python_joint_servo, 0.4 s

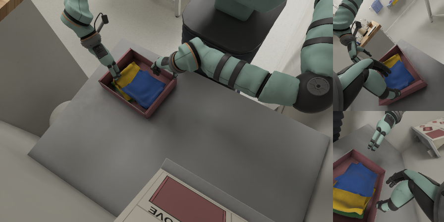R joints 50 70 -59 102 116 -55 -25, 456 -228 950, 0 1 -100, 35 94 1, 51, tips 13 8 104, 18 71 105, 3 71 105. L joints 74 34 -82 109 78 -54 30, 361 -61 944, 0 2 -100, -18 98 2, 46, tips 13 -10 104, 18 -69 106, 4 -69 105. Torso joints 316. Base. Camera 674 181 1598, -28 -23 -93, -57 82 -3
right.servo_j([0.879, 1.230, -1.022, 1.783, 2.025, -0.955, -0.429])
right.gripper.move(0.051)
right.move_thumb(0.013, 0.008, 0.104)
right.move_index(0.018, 0.071, 0.105)
right.move_middle(0.003, 0.071, 0.105)
left.servo_j([1.298, 0.591, -1.424, 1.904, 1.369, -0.945, 0.523])
left.gripper.move(0.046)
left.move_thumb(0.013, -0.010, 0.104)
left.move_index(0.018, -0.069, 0.106)
left.move_middle(0.004, -0.069, 0.105)
torso.move(0.316)
base.move(0.000, 0.000, 0.000)

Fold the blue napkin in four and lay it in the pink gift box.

right.servo_j([0.812, 1.354, -0.975, 1.806, 2.088, -0.933, -0.465])
right.gripper.move(0.065)
right.move_thumb(0.013, 0.001, 0.104)
right.move_index(0.018, 0.078, 0.106)
right.move_middle(0.003, 0.078, 0.105)
left.servo_j([1.265, 0.682, -1.398, 2.023, 1.271, -0.977, 0.691])
left.gripper.move(0.060)
left.move_thumb(0.013, -0.003, 0.104)
left.move_index(0.018, -0.075, 0.106)
left.move_middle(0.004, -0.075, 0.105)
